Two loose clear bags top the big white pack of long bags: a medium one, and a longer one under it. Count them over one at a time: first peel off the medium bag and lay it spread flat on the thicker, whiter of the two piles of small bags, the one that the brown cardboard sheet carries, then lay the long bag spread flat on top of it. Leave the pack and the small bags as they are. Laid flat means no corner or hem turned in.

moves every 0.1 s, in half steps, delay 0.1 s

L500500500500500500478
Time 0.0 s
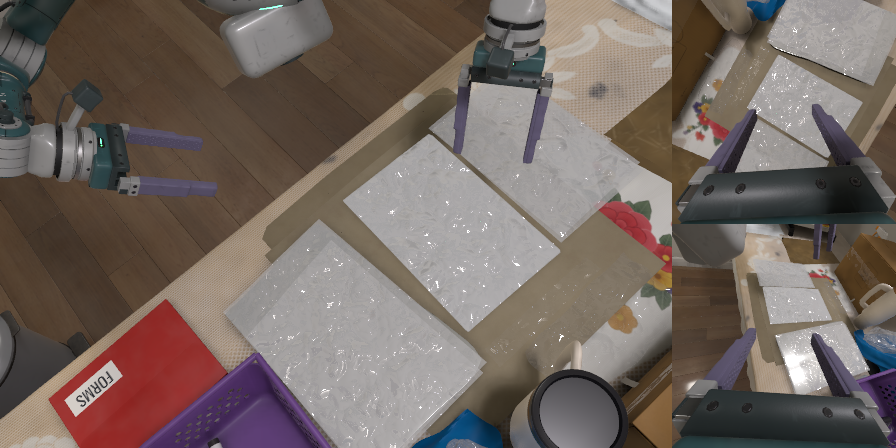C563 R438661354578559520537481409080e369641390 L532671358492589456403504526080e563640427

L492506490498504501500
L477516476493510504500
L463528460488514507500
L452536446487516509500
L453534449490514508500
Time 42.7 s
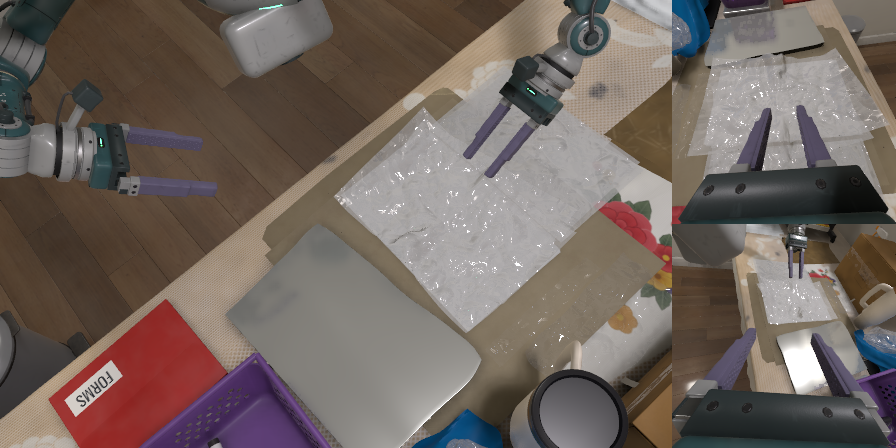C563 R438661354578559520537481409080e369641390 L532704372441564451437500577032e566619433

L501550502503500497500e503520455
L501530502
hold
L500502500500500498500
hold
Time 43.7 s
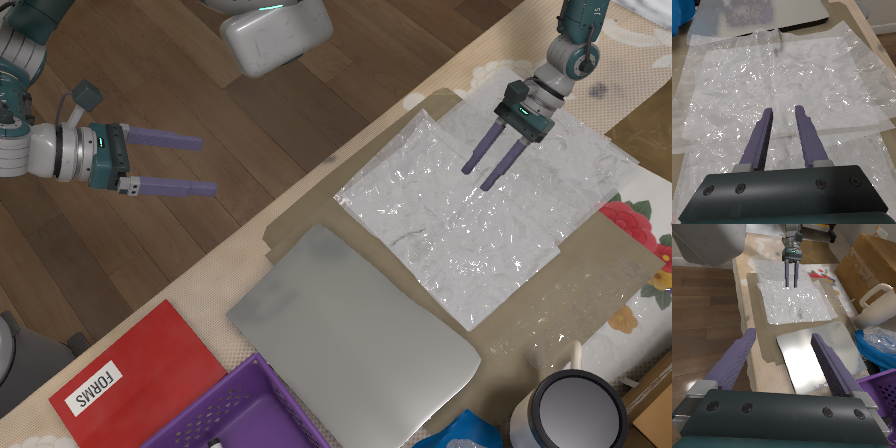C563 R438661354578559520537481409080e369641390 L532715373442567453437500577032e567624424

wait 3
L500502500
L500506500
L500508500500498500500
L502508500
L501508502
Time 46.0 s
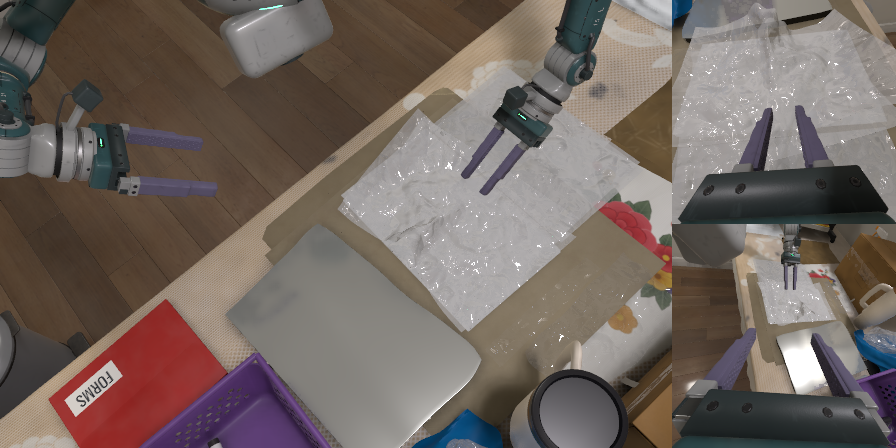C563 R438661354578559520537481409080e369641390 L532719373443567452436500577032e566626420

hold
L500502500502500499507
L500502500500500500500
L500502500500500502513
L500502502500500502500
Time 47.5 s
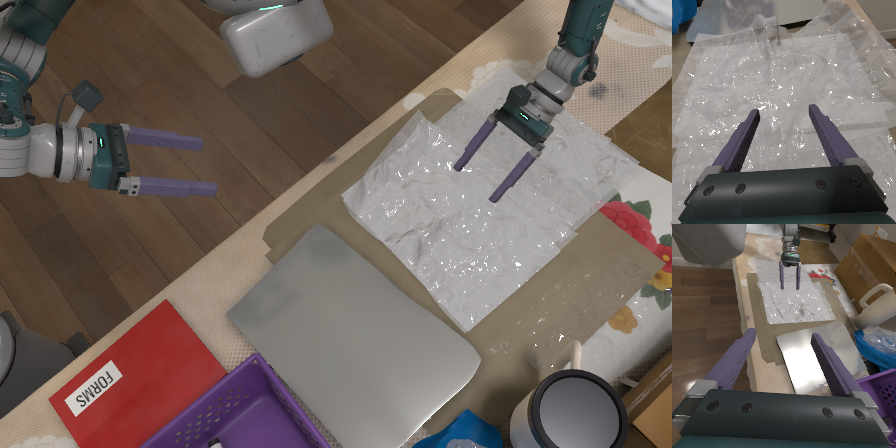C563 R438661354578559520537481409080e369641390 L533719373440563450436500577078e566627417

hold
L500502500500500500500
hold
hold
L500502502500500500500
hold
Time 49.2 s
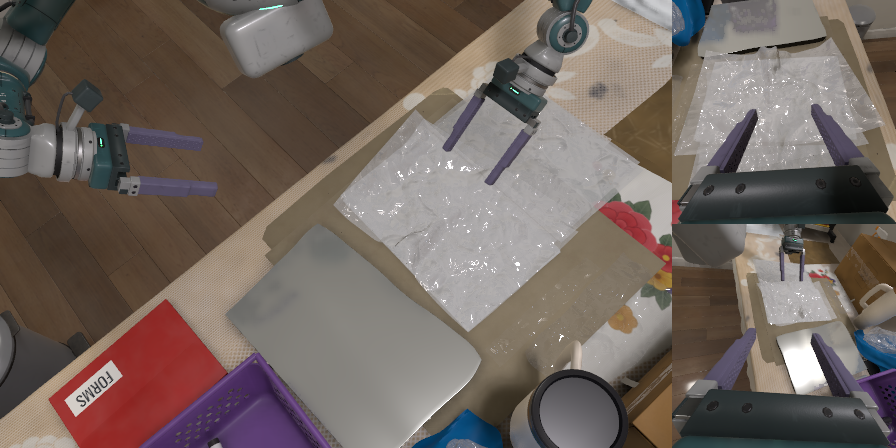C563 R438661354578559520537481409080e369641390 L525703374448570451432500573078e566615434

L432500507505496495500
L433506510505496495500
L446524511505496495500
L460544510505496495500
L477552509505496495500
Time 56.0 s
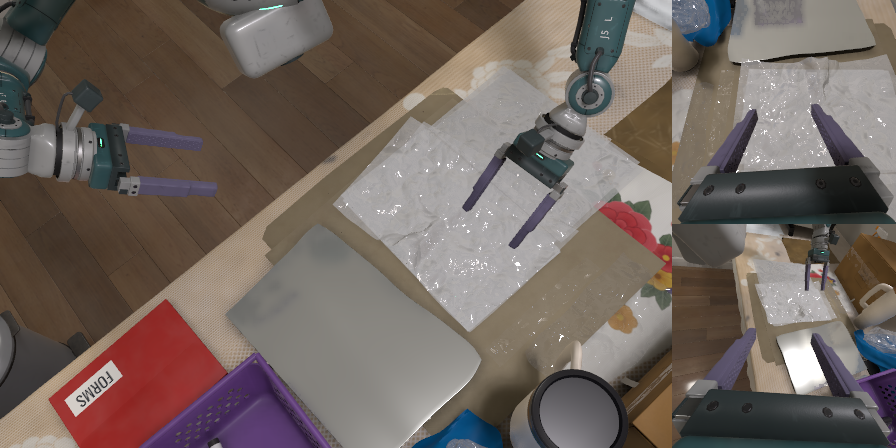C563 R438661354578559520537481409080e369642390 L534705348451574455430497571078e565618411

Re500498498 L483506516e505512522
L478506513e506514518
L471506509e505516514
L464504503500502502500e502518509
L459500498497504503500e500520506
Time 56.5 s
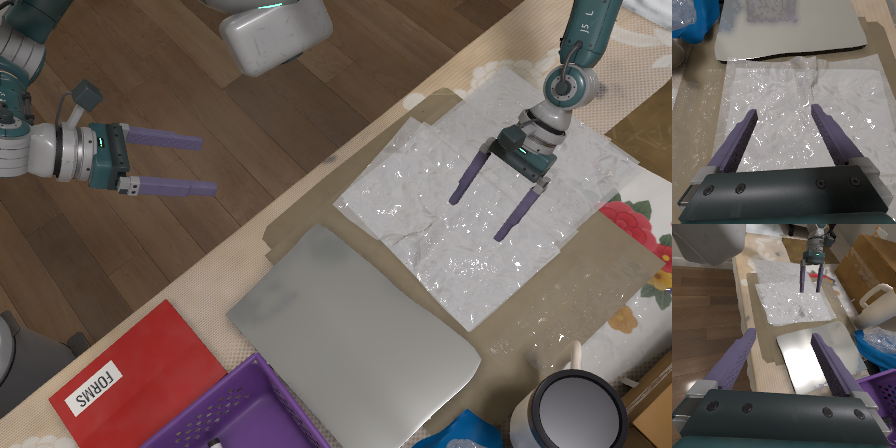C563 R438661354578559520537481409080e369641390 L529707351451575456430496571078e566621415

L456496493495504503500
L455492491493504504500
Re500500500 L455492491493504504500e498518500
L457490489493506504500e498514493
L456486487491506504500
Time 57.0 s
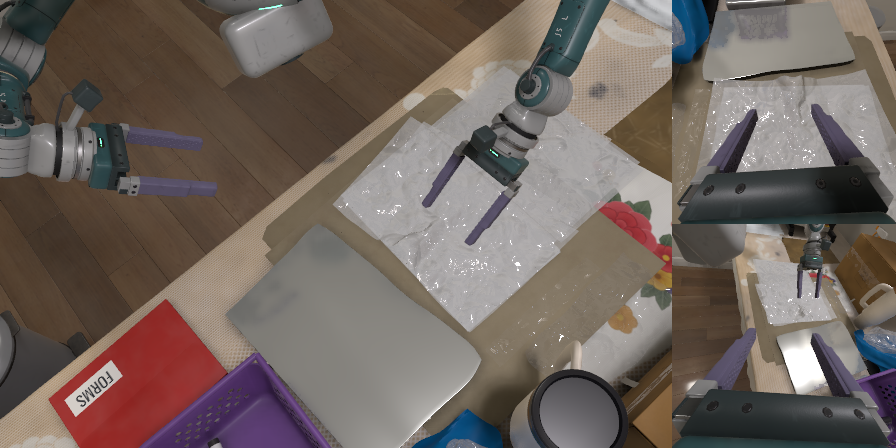C563 R438661354578559520537481409080e369641390 L517705349446571454433497574078e566627416

L460486488491506504500
L468490494495506503500
L477492494496504501500
L484494496498502501500
hold
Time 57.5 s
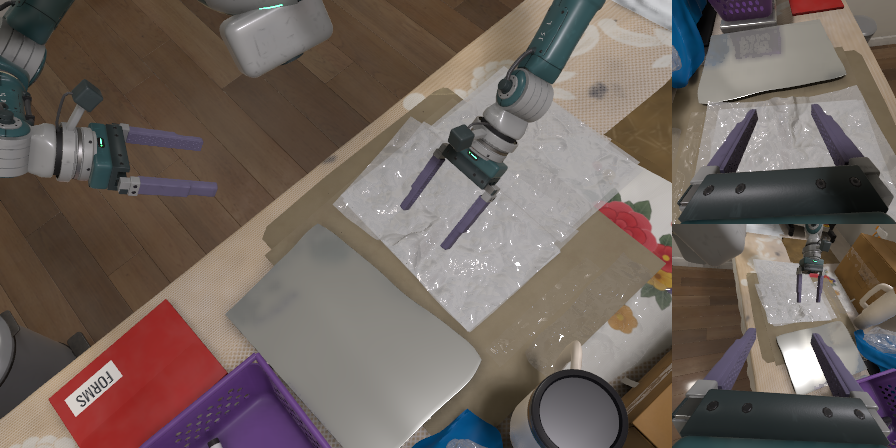C563 R438661354578559520537481409080e369641390 L509703347443567453436500577078e565629414

hold
hold
L500512500500500500468
L500524500
L498528500
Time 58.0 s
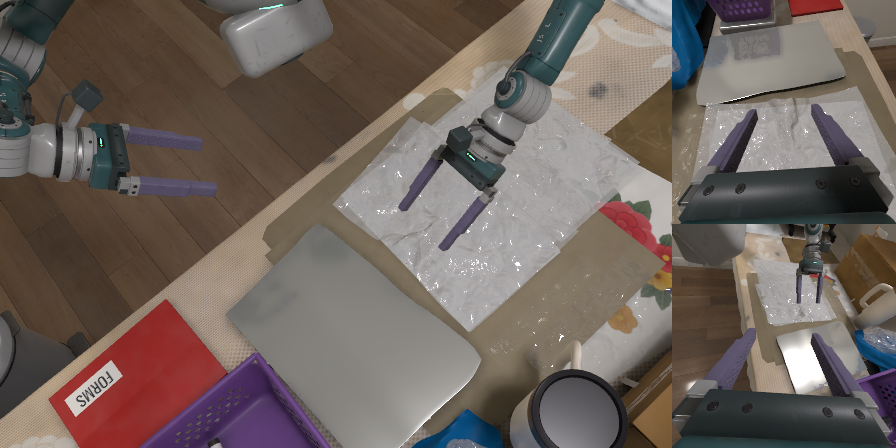C563 R438661354578559520537481409080e369641390 L509705347443567453436500577078e565631414

L500528498
L502528500e496516493
L502528500498500500500
L502528499
L500528502
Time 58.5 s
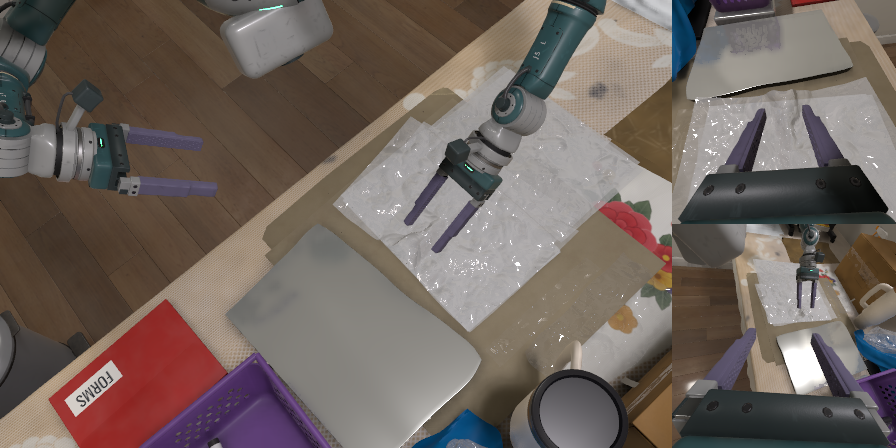C563 R438661354578559520537481409080e369641390 L509712347443567452436500577046e563637413

L500518500
hold
hold
hold
hold
hold
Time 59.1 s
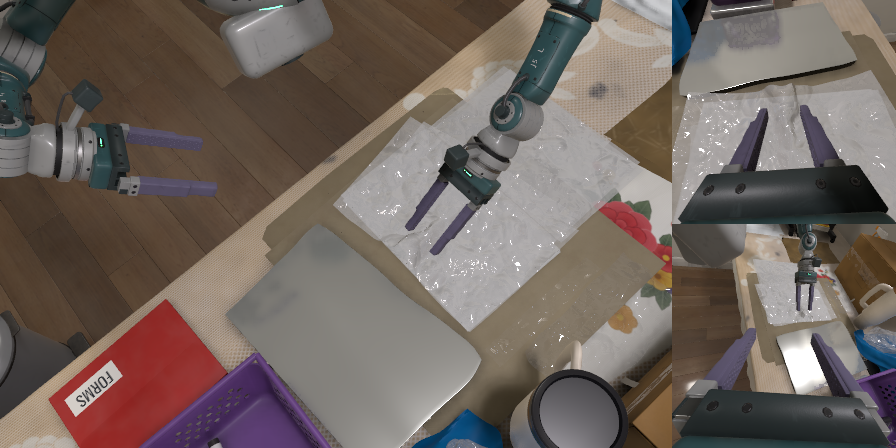C563 R438661354578559520537481409080e369641390 L509714347443567452436500577046e563639413

hold
L500502500
L500504500
L500508500
L500510502
L500512502
L502510500502500499500
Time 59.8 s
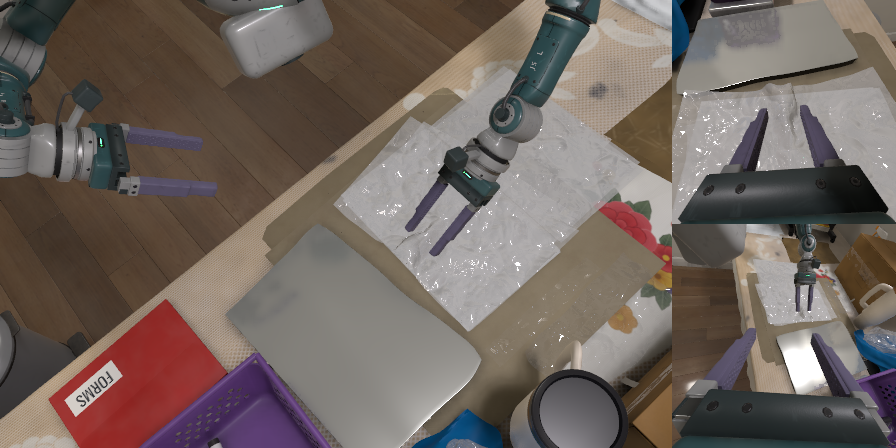C563 R438661354578559520537481409080e369641390 L509716347443567452436500577046e562640413

L500508500
L500506500
L500506500
L500504500
L500504500
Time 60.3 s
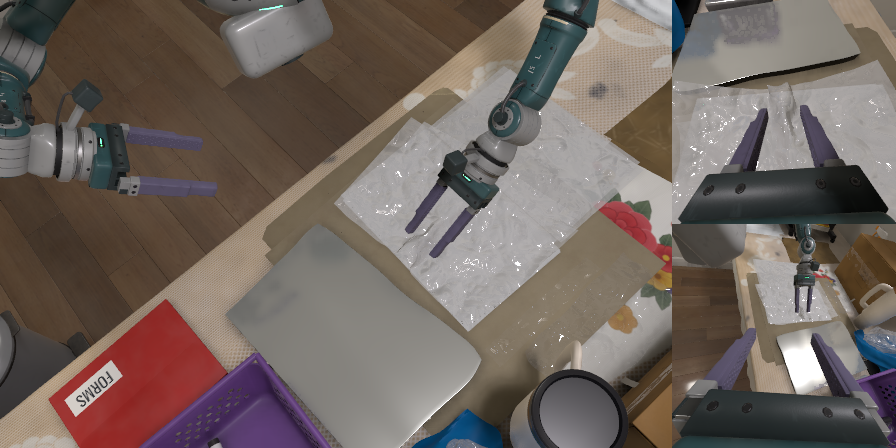C563 R438661354578559520537481409080e369641390 L509718347443567453436500577046e562641413

L502506500
L502506500
L500506502
L500500500
hold
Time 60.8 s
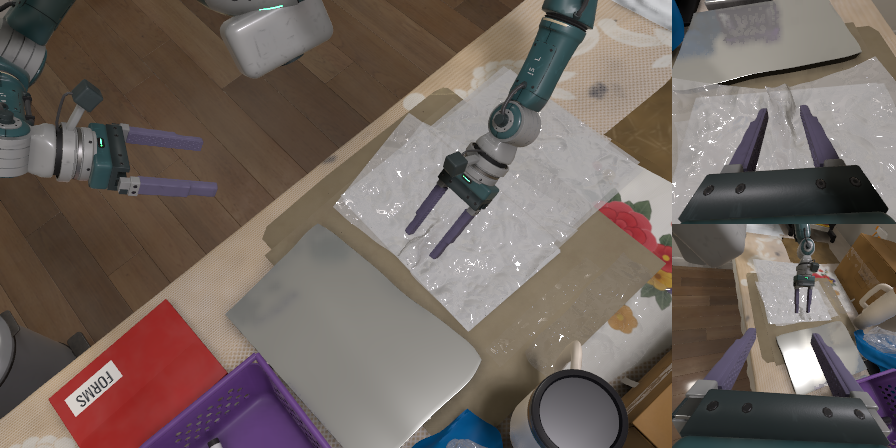C563 R438661354578559520537481409080e369641390 L509719347443567453436500577046e562642413

hold
hold
hold
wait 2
L500502502500500500505
hold
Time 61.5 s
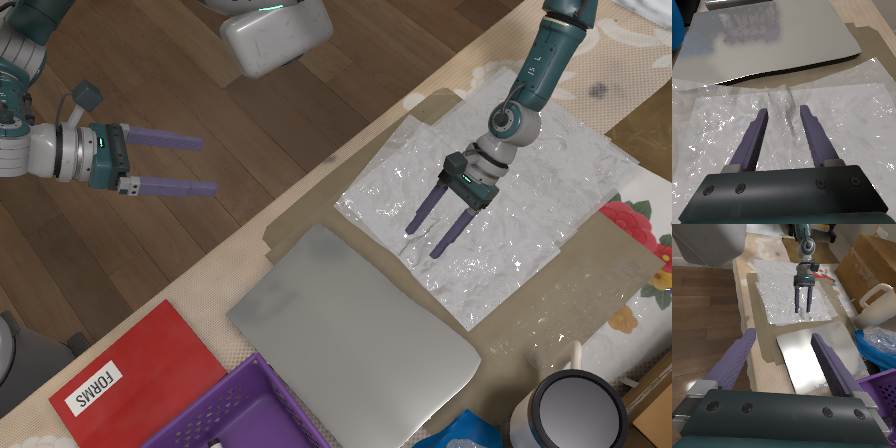C563 R438661354578559520537481409080e369641390 L509718347443567453436500577046e562642413

L500502500498500501510
L500502500
L500502502500500502514
L500502500500500502500
L500502500500500502519
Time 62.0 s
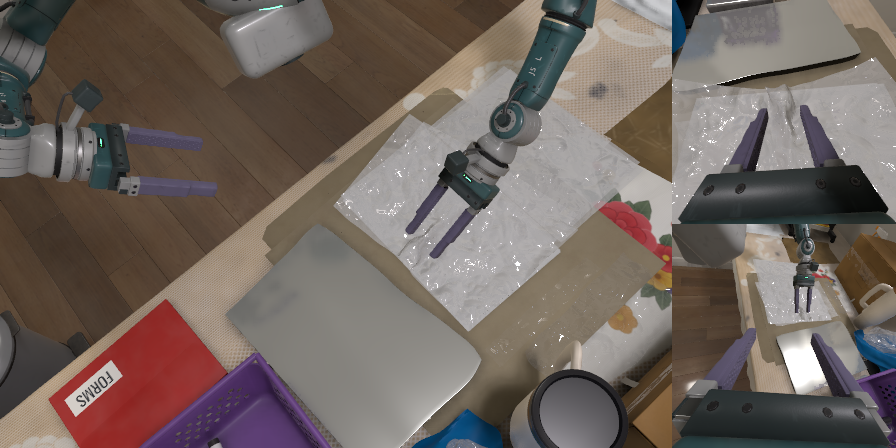C563 R438661354578559520537481409080e369641390 L509719347442566452436500577050e561643414

L500502500498500501500
L500502502498500501511
L500502502500500502500
L500502502500500502505
L500502500500500502500
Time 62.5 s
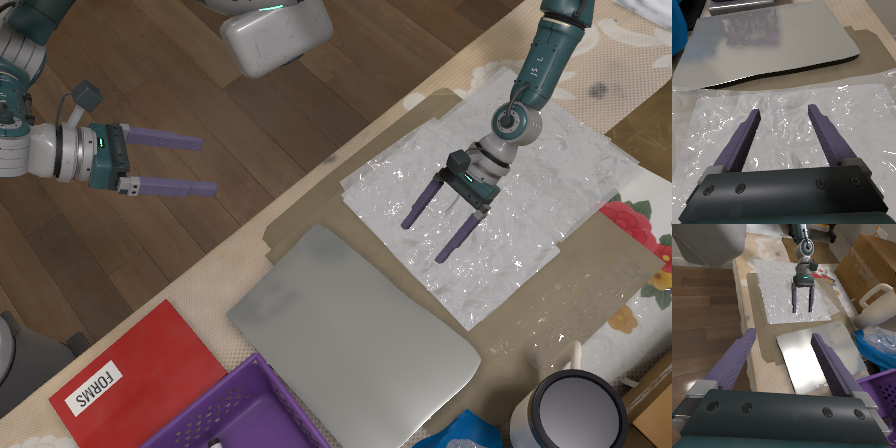C563 R438661354578559520537481409080e369641390 L509718347441564451436500577074e561644415

L500502502498500501505
hold
L500502502500500502500
hold
hold
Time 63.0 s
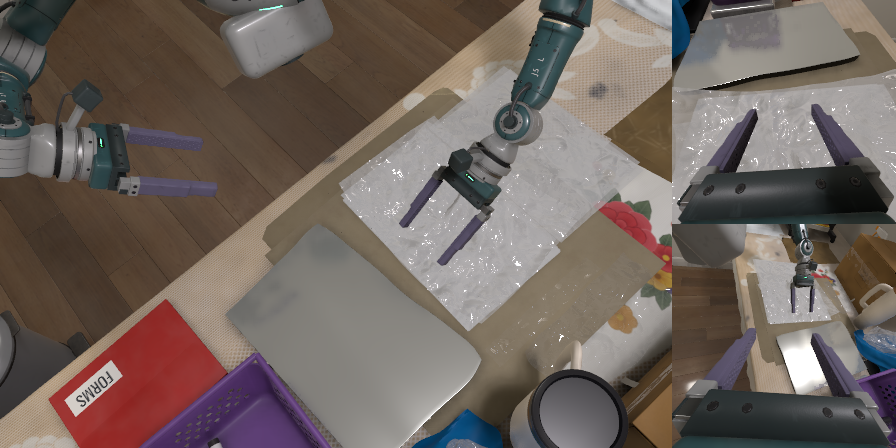C563 R438661354578559520537481409080e369641390 L509718347440563450436500577078e561645416

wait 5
L498500500
L498484501
L500464502
L502444500502500499500
L506434501
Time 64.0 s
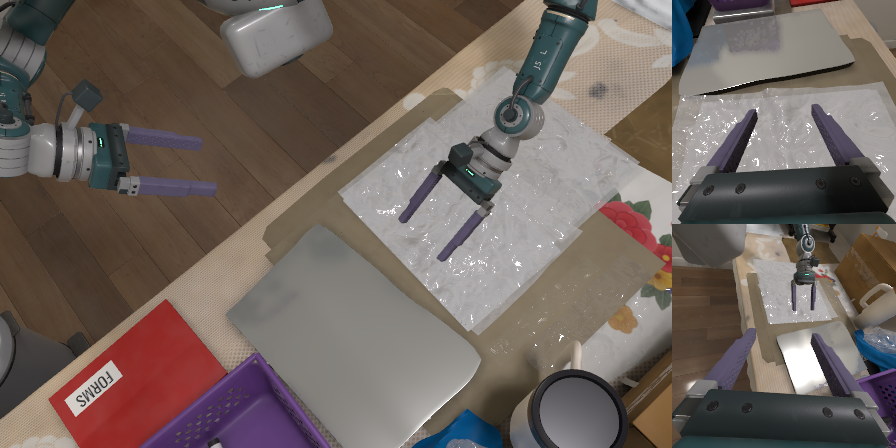C563 R438661354578559520537481409080e369641390 L509712347441563451436500577079e563638415

L512444509500500498500
L518458519
L519466523502502500500
L524476527502502499500
L533486531
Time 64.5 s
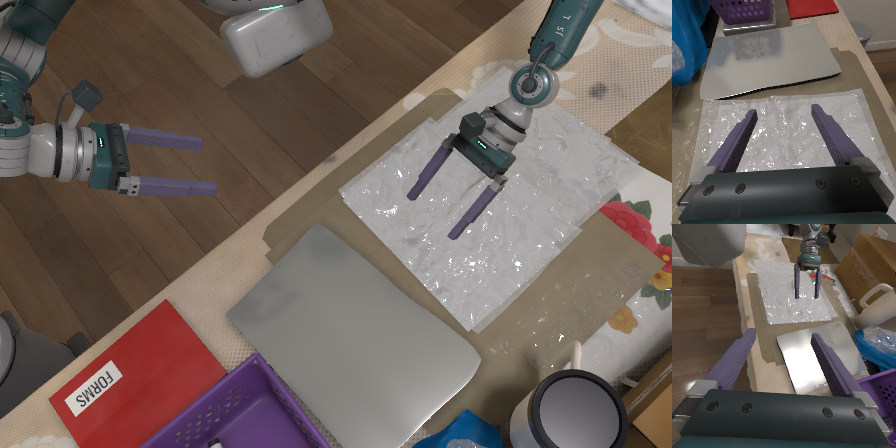C563 R438661354578559520537481409080e369641390 L514701352441565452436500577079e566622415

L539494535
L542496538500500500500
L542498539500500498500
L535498534
L526500527502500499500
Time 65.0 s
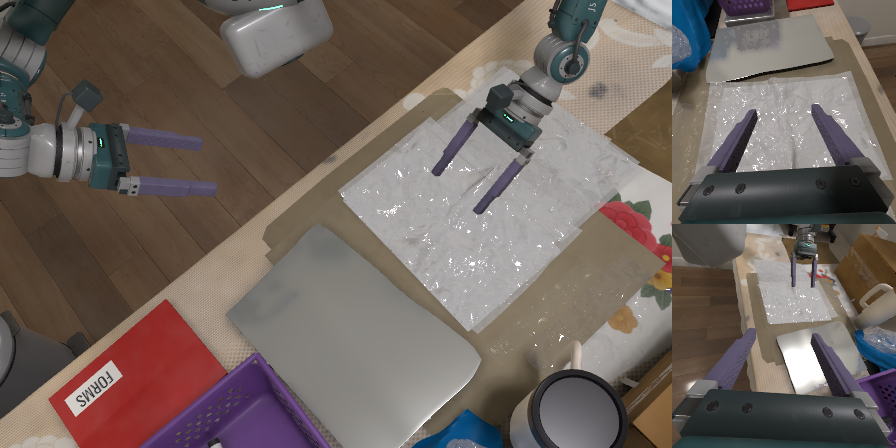C563 R438661354578559520537481409080e369641390 L524700361442566452436500577079e566613419

L516500517
hold
hold
hold
hold
L507504481500498500500
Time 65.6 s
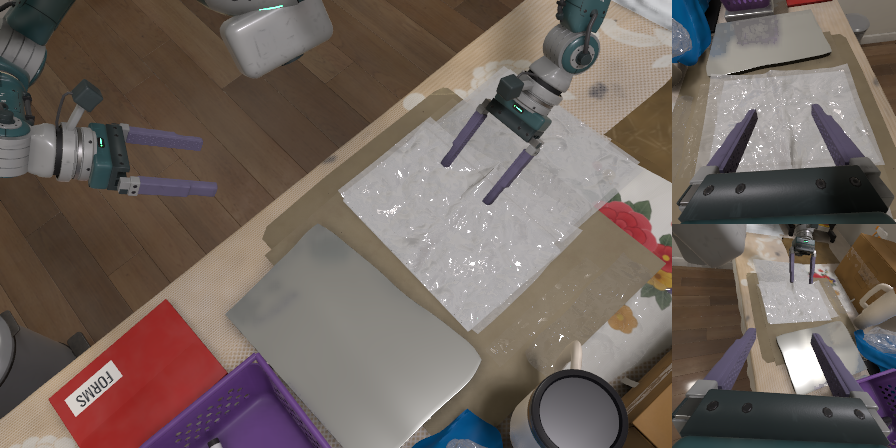C563 R438661354578559520537481409080e369641390 L526700363442567453436500577079e566611419

L516506463
L524506448500496498500
L527506441
L527510435
L529516435500496500500
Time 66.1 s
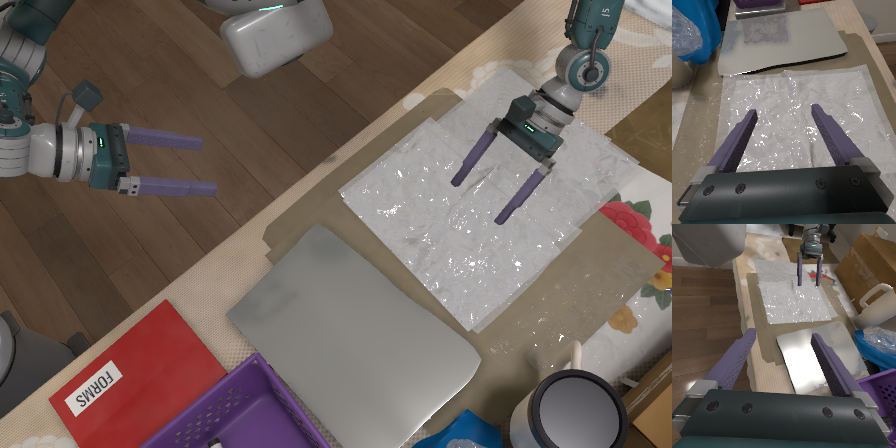C563 R438661354578559520537481409080e369641390 L531701352444567452435500576079e566619416

L528530447500494498500
L523546458
L515554473500496498500
L507552487500496498500
L505542495500496498500e489528493
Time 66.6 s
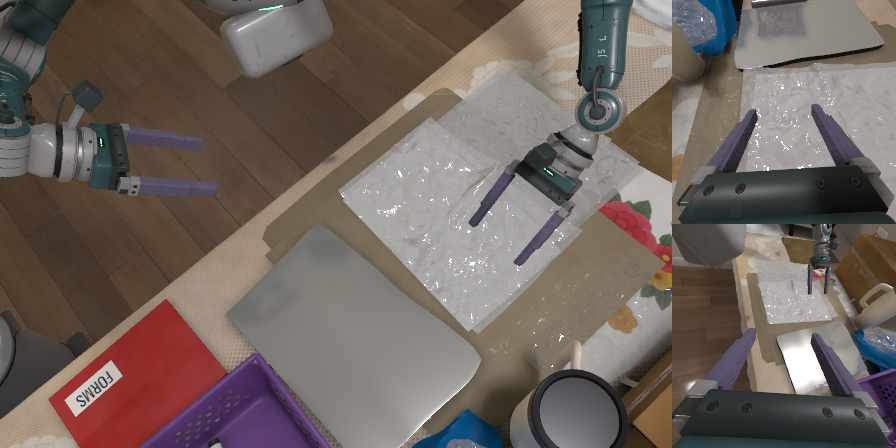C563 R438661354578559520537481409080e369641390 L537711341445568450432500574079e563639415

L505532497500496498500
L503518497
hold
hold
hold
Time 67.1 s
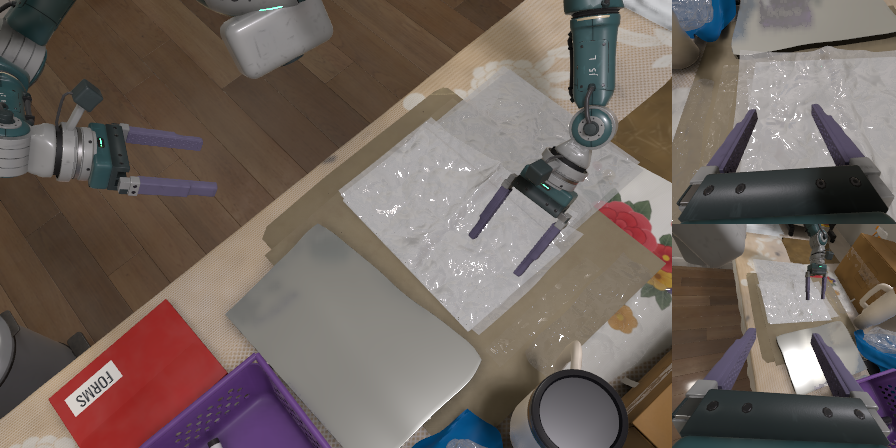C563 R438661354578559520537481409080e369642390 L537717340447568449431500572079e562642414

hold
hold
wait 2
L500502500
L500504500
L500506500
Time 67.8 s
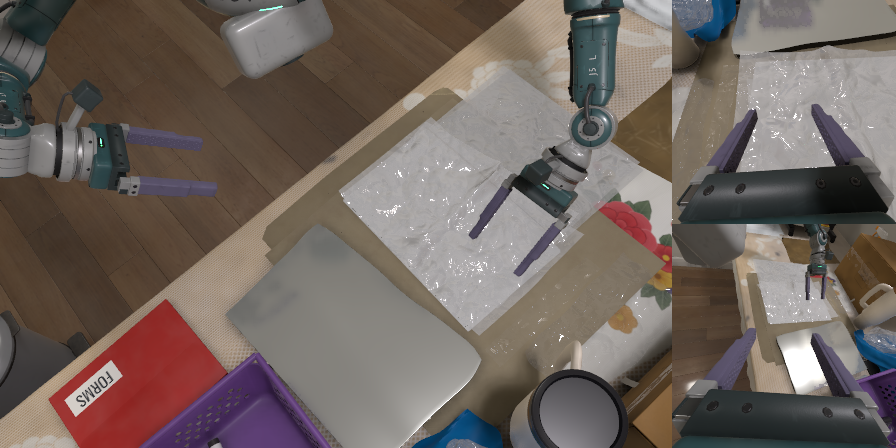C563 R438661354578559520537481409080e369642390 L537717340447568449431500572079e562642414

L500506500
L500506500
hold
L502504500
L502506500
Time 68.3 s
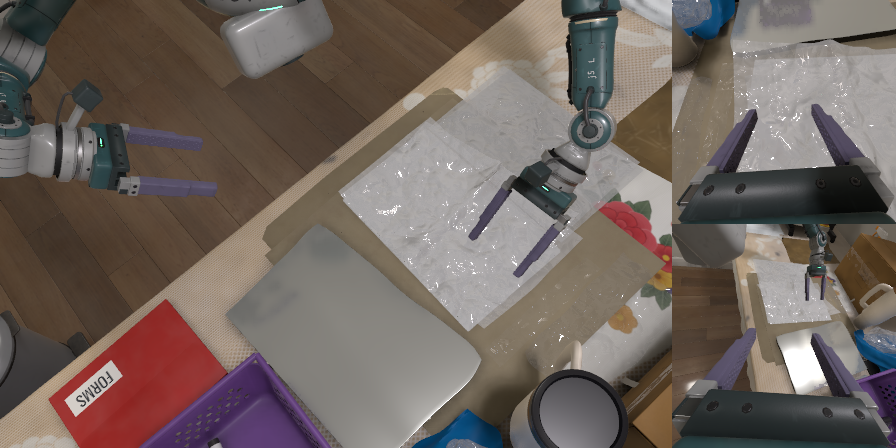C563 R438661354578559520537481409080e369642390 L537718340447568449431500572079e561643413

L500506500
L500506502
L500500502
hold
hold
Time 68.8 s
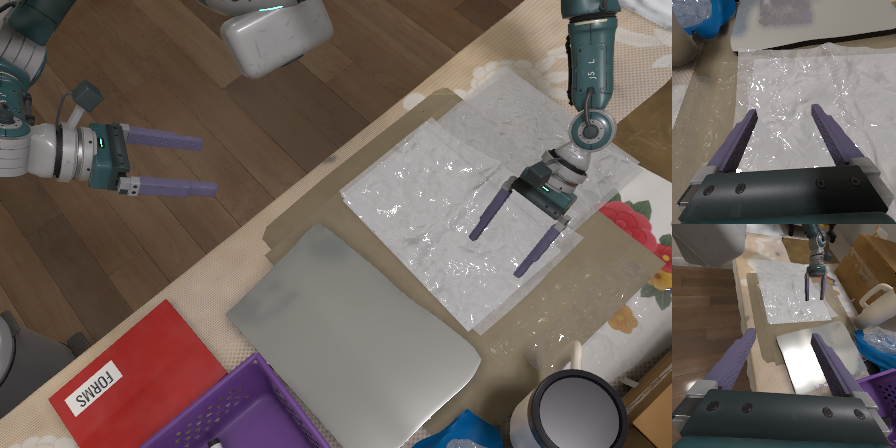C563 R438661354578559520537481409080e369642390 L537718340447568449431500572079e561643413

hold
hold
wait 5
Le496514509
Le494520515
Le492524516
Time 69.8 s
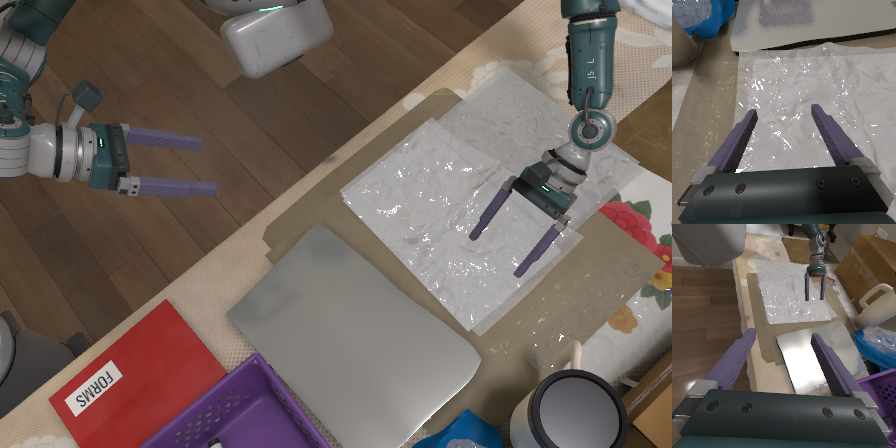C563 R438661354578559520537481409080e369642390 L537718340447568449431500572079e561644414

Le490524514
Le488526515
Le486528515
Le484530514
Le481532512
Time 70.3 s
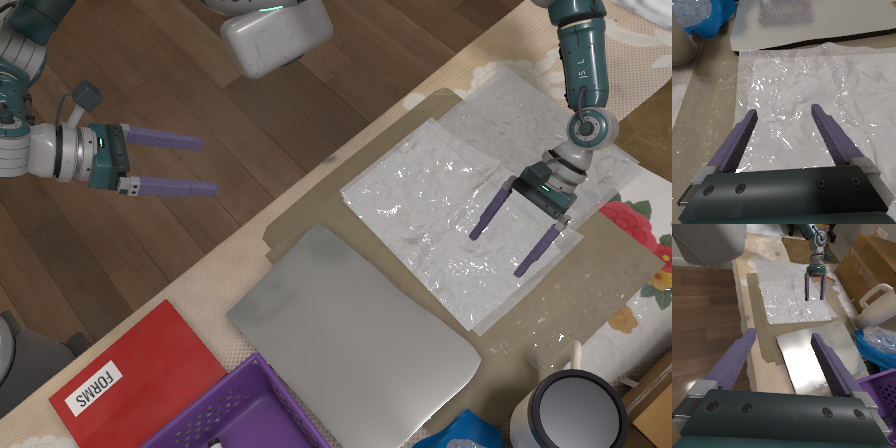C563 R438661354578559520537481409080e369642390 L538718340447568449431500572079e558652419

Le477534511
Le473536508
Le472536505
L498484500
L498460500500502500500e505494512
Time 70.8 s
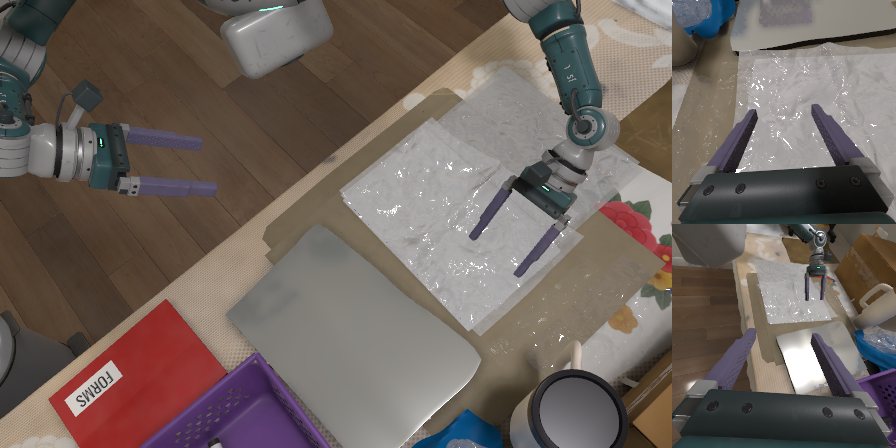C563 R438661354578559520537481409080e369642390 L537718340447568449431500572079e552660421

L501432504500504500500e520476518
L499412510500504500500e527464525
L497404526500504500500
L496402547500504502500
L498412557500506502500
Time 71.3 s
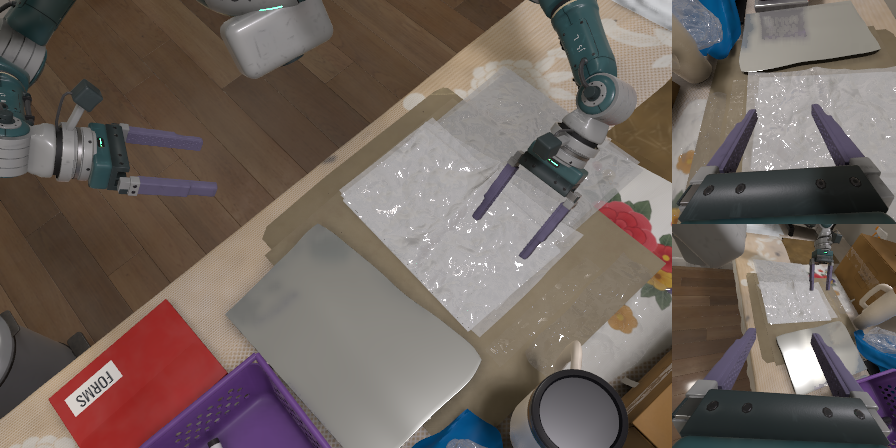C563 R438661354578559520537481409080e369642390 L537698344446568451433501574079e558651430

L497424559500506502500
L497438551
L498452541499504504500
L498472524499504504500
L498488510
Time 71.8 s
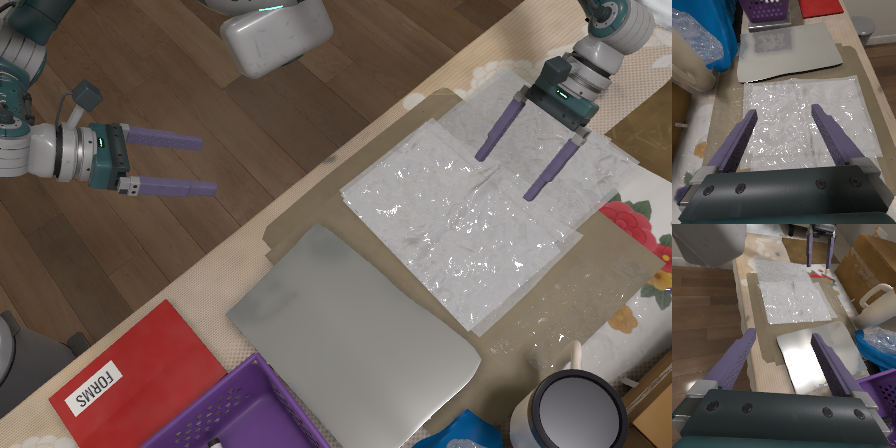C563 R438661354578559520537481409080e369642390 L537681357444568452435500576079e558648440

L498498501500502500500
hold
L500500500
hold
hold
